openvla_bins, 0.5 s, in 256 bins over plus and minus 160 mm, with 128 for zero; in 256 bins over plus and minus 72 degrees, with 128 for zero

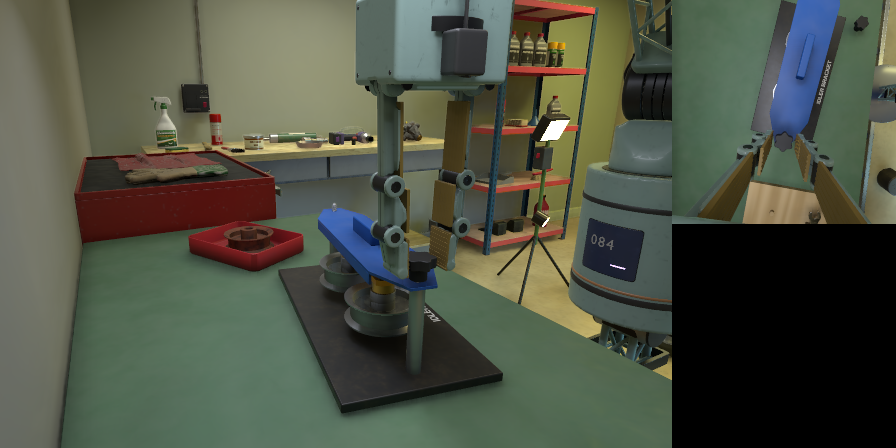R 88 25 468, 1 96 28, 92 -11 37, 44. Camera 314, 0 -96 -28

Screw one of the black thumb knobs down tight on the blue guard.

128 128 128 128 128 128 0
